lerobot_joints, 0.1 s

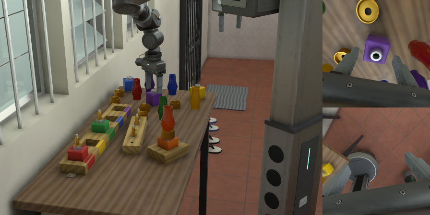R joints 91 46 -111 96 -70 -1 139, 515 -367 1057, 0 0 -100, 0 -100 0, 110. L joints 67 12 -109 73 -61 -14 56, 494 122 875, 0 0 -100, 100 -9 0, 68. Torso joints 945. Base. Camera -908 1288 1511, 70 -61 -37, -65 -76 -1
{"right_j1.pos": 90.8, "right_j2.pos": 46.4, "right_j3.pos": -110.6, "right_j4.pos": 95.9, "right_j5.pos": -70.1, "right_j6.pos": -1.4, "right_j7.pos": 139.2, "right_grip.pos": 100, "left_j1.pos": 67.2, "left_j2.pos": 11.9, "left_j3.pos": -108.9, "left_j4.pos": 73.1, "left_j5.pos": -60.9, "left_j6.pos": -14.5, "left_j7.pos": 56.0, "left_grip.pos": 62, "t1.pos": 944.6, "forward.pos": 0.0, "left.pos": 0.0, "turn_left.pos": 0.0}

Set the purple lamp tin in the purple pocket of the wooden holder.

{"right_j1.pos": 90.8, "right_j2.pos": 46.4, "right_j3.pos": -110.6, "right_j4.pos": 95.9, "right_j5.pos": -70.0, "right_j6.pos": -1.4, "right_j7.pos": 139.1, "right_grip.pos": 100, "left_j1.pos": 65.3, "left_j2.pos": 10.9, "left_j3.pos": -109.6, "left_j4.pos": 69.5, "left_j5.pos": -58.8, "left_j6.pos": -14.3, "left_j7.pos": 53.6, "left_grip.pos": 62, "t1.pos": 944.6, "forward.pos": 0.0, "left.pos": 0.0, "turn_left.pos": 0.0}
